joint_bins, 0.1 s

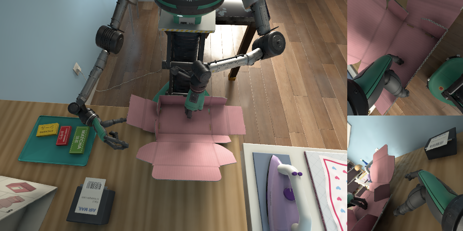R joints 47 21 -2 30 93 -77 -24, 590 -217 859, -21 91 -35, 98 21 -2, 96, tips 15 -12 123, 24 105 124, 6 106 126, -10 40 66, -21 39 59. L joints 50 30 -63 102 47 -92 43, 410 58 843, -45 14 -88, -84 25 47, 88, tips -2 -3 122, 17 -105 123, 4 -107 124, -10 -38 59, -26 -36 54. Torso joints 292. Base. Camera 861 28 1551, -47 -6 -88, -10 99 -2

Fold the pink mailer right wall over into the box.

125 123 126 132 126 132 130 255 128 128 128 128 128 128 128 128 128 128 128 128 128 128 128 128 128 128 128 128 128 128 243 128 128 128 128 128 128 128 128 128 128 128 128 128 128 128 128 128 128 128
